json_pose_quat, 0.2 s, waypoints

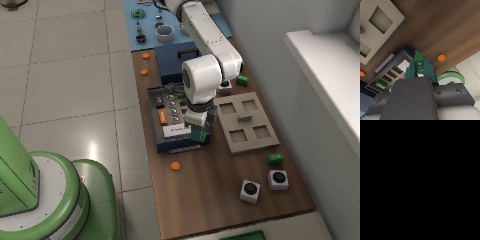R 565 -166 105, 1 0 -100, -56 -83 0, 19. Base. Camera 404 -672 832, 13 61 -78, 97 -24 -2
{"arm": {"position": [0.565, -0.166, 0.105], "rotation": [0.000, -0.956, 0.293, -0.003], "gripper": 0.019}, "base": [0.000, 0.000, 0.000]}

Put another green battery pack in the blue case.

{"arm": {"position": [0.567, -0.074, 0.115], "rotation": [0.001, -0.986, 0.166, -0.003], "gripper": 0.000}}
